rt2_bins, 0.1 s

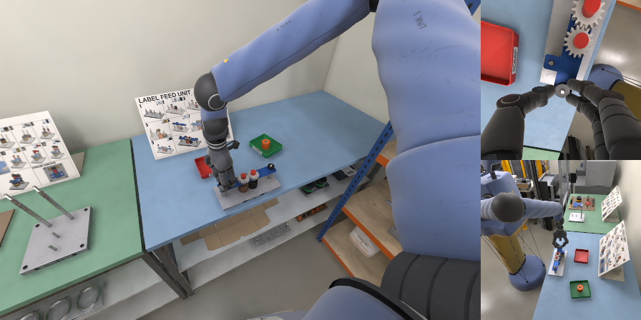R 603 -111 105, -1 0 -100, -95 -31 1, 19, tips 0 -21 176, 15 20 177, -15 20 178. Base. Camera 135 -32 673, 68 -22 -70, -32 -95 0

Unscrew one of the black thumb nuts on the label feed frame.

0 128 128 128 128 128 164 248 128 128 128 128 128 128 128 128 128 128 128 128
